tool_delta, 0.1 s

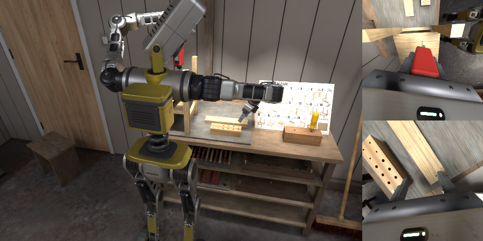R 347 775 1243, -32 93 19, 61 5 79, 74. L -28 397 1289, 3 100 -2, -51 0 -86, 42. Base. Camera 1620, -2 53 85, 100 4 0

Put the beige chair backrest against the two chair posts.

R534511515510510470500 L500500499500500500490 B500500500
